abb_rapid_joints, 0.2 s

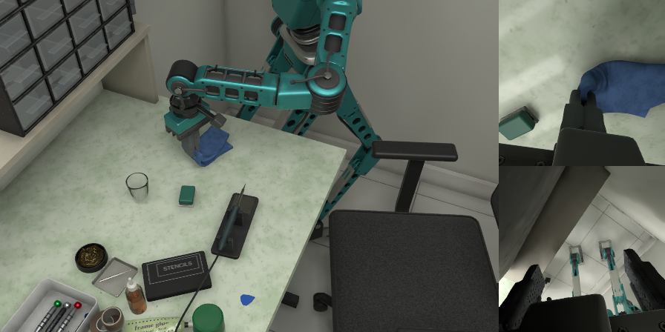R joints 113 3 -102 59 -65 94 -126, 519 3 1032, 0 0 -100, 0 -100 0, 94. L joints 56 57 -57 92 72 -94 -36, 470 341 810, -1 -1 -100, -91 -41 1, 4. Torso joints 131. Camera 666 1241 1710, -24 -64 -73, -93 36 -1
T_ROB_R: MoveAbsJ [112.9,3.2,-101.6,58.7,-65.3,93.5,-126.1], vmax, fine, tool0;
T_ROB_R: g_MoveTo 94.0;
T_ROB_L: MoveAbsJ [55.5,56.5,-56.7,91.8,72.4,-93.9,-36.3], vmax, fine, tool0;
T_ROB_L: g_MoveTo 4.3;
Set_torso [131.1];

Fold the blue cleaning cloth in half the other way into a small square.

T_ROB_R: MoveAbsJ [113.0,3.3,-101.5,58.9,-65.3,93.5,-126.0], vmax, fine, tool0;
T_ROB_L: MoveAbsJ [55.4,54.7,-57.3,87.8,70.9,-92.2,-38.4], vmax, fine, tool0;
T_ROB_L: g_MoveTo 0.0;
